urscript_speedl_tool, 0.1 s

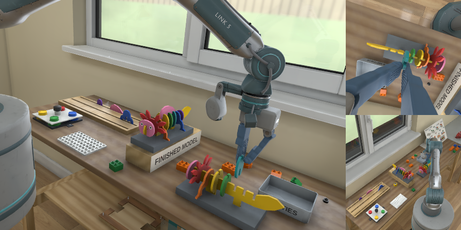R 214 335 619, 0 100 0, -80 0 60, 5. Base. Camera 481, 4 35 94, 100 -10 0

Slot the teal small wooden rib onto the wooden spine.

speedl(in_tool([0.000, -0.001, 0.061, -0.10, 0.01, 0.00]), a=5)
rq_move(255)
set_base([0.000, 0.000, 0.00])
